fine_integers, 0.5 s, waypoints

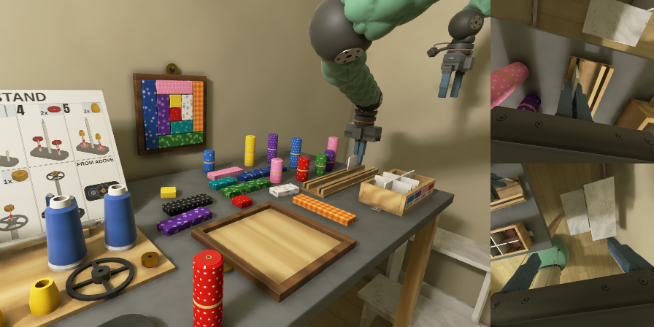R 545 -456 288, 0 0 -100, 0 -100 0, 110. L 717 -260 51, 0 0 -100, -100 -3 0, 3. Base. Camera 232 692 317, 72 -63 -29, -65 -76 5
54549,-45632,28757,-31385,12,23,11000,71729,-26042,5106,-22478,21908,25,334,0,0,0

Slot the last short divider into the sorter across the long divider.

54542,-45608,28771,-31395,14,2,11000,70482,-25528,13098,-23626,20650,-4,29,24,14,-1
